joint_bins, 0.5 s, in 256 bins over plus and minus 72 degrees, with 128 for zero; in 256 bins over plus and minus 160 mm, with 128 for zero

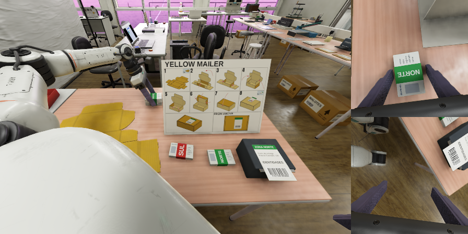R joints -22 147 44 139 -59 55 -14, 308 -160 928, 16 0 -99, 99 0 16, 110. L joints 105 82 -113 77 -69 69 -53, 476 528 827, 27 -26 -93, -69 -73 0, 80. Torso joints 269. Base. Head 42 44. Camera 131 55 1242, 53 48 -70, 67 -74 0

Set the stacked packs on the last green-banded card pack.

128 128 128 128 128 128 128 219 126 126 126 127 128 126 128 100 128 128 128 128 128 128
